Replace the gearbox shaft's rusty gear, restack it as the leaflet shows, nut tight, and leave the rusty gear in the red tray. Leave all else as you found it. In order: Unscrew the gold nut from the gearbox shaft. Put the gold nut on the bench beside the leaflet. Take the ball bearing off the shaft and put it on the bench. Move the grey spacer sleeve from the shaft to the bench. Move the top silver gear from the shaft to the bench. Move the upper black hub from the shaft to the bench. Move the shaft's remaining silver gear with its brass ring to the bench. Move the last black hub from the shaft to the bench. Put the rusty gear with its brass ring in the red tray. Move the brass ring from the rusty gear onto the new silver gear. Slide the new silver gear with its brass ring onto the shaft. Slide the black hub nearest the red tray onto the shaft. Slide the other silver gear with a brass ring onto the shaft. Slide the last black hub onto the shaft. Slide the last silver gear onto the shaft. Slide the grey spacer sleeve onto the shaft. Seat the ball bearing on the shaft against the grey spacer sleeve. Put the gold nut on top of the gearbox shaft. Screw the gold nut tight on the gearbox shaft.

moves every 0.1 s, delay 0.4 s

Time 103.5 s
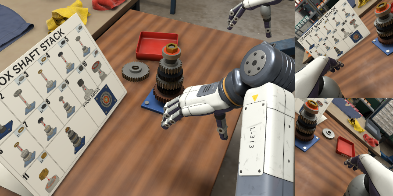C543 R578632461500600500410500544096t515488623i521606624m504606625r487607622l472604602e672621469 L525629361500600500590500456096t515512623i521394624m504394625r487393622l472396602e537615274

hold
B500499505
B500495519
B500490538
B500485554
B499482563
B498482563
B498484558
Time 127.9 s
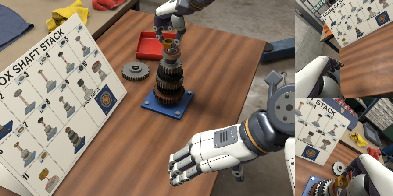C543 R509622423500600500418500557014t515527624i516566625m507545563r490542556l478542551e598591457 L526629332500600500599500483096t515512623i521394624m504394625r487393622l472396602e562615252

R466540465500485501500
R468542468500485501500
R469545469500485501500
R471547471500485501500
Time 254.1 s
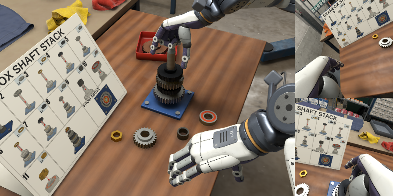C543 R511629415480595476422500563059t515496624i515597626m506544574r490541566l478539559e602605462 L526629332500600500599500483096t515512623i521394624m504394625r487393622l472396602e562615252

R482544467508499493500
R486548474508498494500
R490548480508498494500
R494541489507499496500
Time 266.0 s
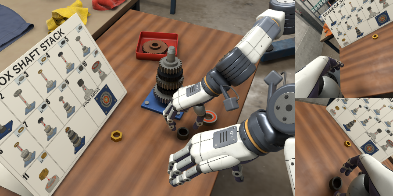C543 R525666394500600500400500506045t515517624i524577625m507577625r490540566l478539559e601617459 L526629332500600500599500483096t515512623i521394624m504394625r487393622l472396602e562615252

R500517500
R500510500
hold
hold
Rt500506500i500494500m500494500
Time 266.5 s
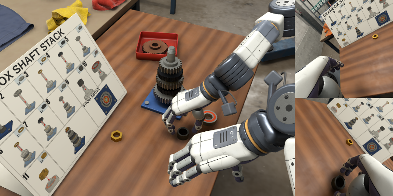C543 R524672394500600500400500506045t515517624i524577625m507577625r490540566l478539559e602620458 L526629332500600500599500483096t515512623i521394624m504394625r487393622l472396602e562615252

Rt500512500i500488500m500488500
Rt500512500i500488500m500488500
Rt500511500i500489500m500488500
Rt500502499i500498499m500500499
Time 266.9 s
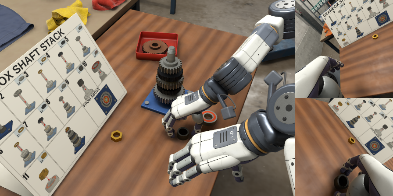C543 R524674394500600499400500505039t515520624i524573625m507574625r490540566l478539559e602621458 L526629332500600500599500483096t515512623i521394624m504394625r487393622l472396602e562615252

Rt501511497i499495498m499498498r500500498l501501499
Rt502519494i498493497m499495497r500500497l501501497
Rt502520494i498491497m499493497
Rt502520495i498488497m500490497r500500497l501500497
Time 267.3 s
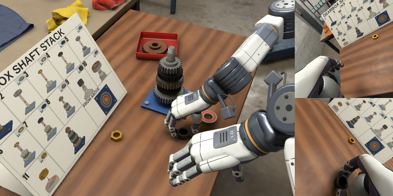C543 R524674394500600499400500505028t515524625i524567626m507567625r490540566l478539559e602621458 L526629332500600500599500483096t515512623i521394624m504394625r487393622l472396602e562615252

Rt502519495r500500497
Rl500500498
Rm500491497r500500497l500500498
hold
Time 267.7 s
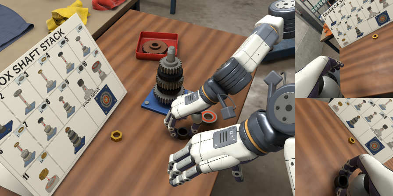C543 R524674394500600499400500505025t515527624i524567626m506567625r490540562l479539556e602621458 L526629332500600500599500483096t515512623i521394624m504394625r487393622l472396602e562615252

Rr500501497l500501498
R500495500
R500488500
R500476501500501500500r499501498l500501499
R500465501500503500500
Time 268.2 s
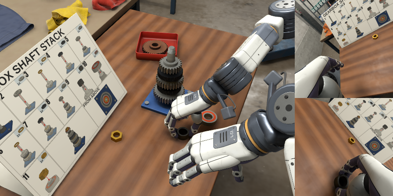C543 R524674394500600499400500505025t515526624i524567626m506566625r491540559l479540553e602621458 L526629332500600500599500483096t515512623i521394624m504394625r487393622l472396602e562615252

R499454504501504500500
R498448508500506500500
R497445514500506500500
R495445520500506500500
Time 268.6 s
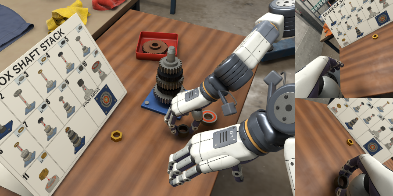C543 R524668394500600499400500506025t515526624i524567626m506566625r490542557l479541552e601617459 L526629332500600500599500483096t515512623i521394624m504394625r487393622l472396602e562615252

R494448525500506500500
R492452530500507499500
R491456536500507500500
R490460540500507500500
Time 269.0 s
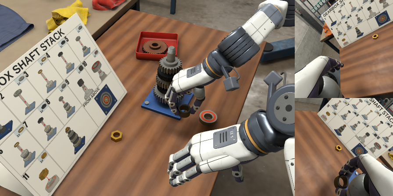C543 R523645399500600500401500515025t515526624i524567626m506566625r490542556l478541551e601608460 L526629332500600500599500483096t515512623i521394624m504394625r487393622l472396602e562615252

R490467543500506500500
R489473544500506500500
R490484539501505500500
R492495530501504500500
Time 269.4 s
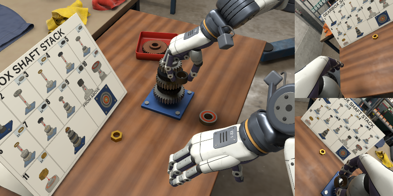C543 R520629411500600499403500523025t515526624i524567626m506566625r490542556l478541551e603600463 L526629332500600500599500483096t515512623i521394624m504394625r487393622l472396602e562615252

R496503518
R498504508500501500500
hold
hold
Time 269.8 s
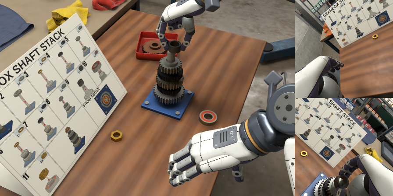C543 R517619427500600500405500530025t515526624i524567626m506566625r490542556l478541551e606597465 L526629332500600500599500483096t515512623i521394624m504394625r487393622l472396602e562615252

hold
R501504499
R501510499
R501514500
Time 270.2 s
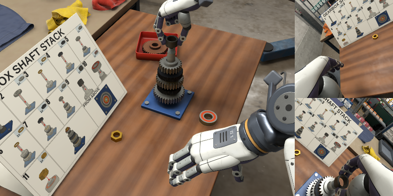C543 R516621430500600500405500531025t515526624i524567626m506566625r490542556l478541551e607597465 L526629332500600500599500483096t515512623i521394624m504394625r487393622l472396602e562615252

R500515500
R500514500
R500514500
R500514500
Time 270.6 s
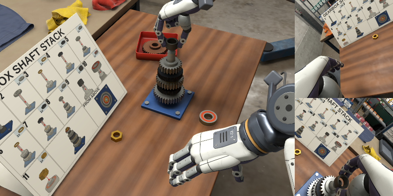C543 R516624430500600500405500531025t515526624i524567626m506566625r490542556l478541551e607598466 L526629332500600500599500483096t515512623i521394624m504394625r487393622l472396602e562615252

R500514500
R500513500
R500510500
R500506500
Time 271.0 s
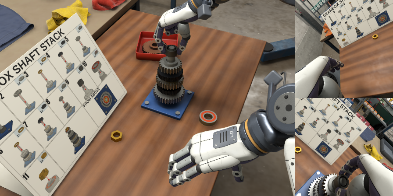C543 R516629430500600500405500531025t515526624i524567626m506566625r490542556l478541551e608601466 L526629332500600500599500483096t515512623i521394624m504394625r487393622l472396602e562615252

hold
hold
Rt501510498i499494499m500496499
Rt500499500i500499500m500499500
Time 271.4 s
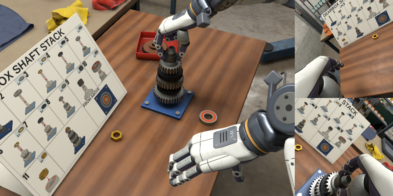C543 R516633430500600500405500531025t515526624i524567626m506566625r490542556l478541551e608602467 L526629332500600500599500483096t515512623i521394624m504394625r487393622l472396602e562615252

Rt500498500i500502500m500502500
Rt500496500i500504500m500504500
Rt500492500i500511500m500511500r500499502l500499502
Rt500492500l500499504
Rt500495500i500505500m500506500r500499506l500499503
Rt500499500r500499504l501499505
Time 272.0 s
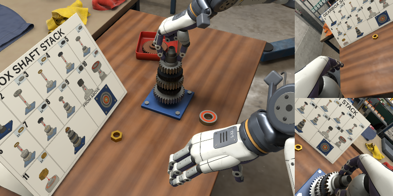C543 R516633430500600500405500531033t515522625i524570626m506569625r490542556l478541551e608602467 L526629332500600500599500483096t515512623i521394624m504394625r487393622l472396602e562615252

hold
Rr500500502l501499504
Rr500500502l500500502
Rr500500502
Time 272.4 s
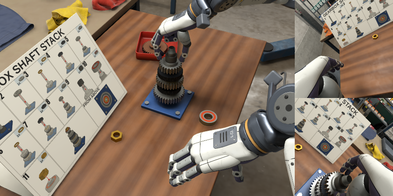C543 R516634430500600500405500531047t515516625i524578626m506577625r490540561l478540556e608603467 L526629332500600500599500483096t515512623i521394624m504394625r487393622l472396602e562615252

Rr500500502
Rr500500502
hold
R500498500t500495500i500505500m500505500
R500489500t500491500i500509500m500509500
R502477499500499500500
R507467495500498500500i500504499
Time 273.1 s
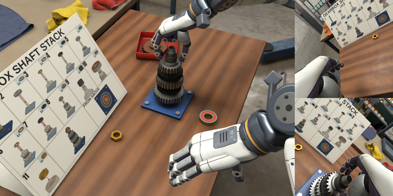C543 R516634430500600500405500531046t515516625i524577626m506577625r490540566l478539559e608603467 L526629332500600500599500483096t515512623i521394624m504394625r487393622l472396602e562615252

R514466490500496500500
R526478482500495500500
R535495476500495500500
R539516473500495500500
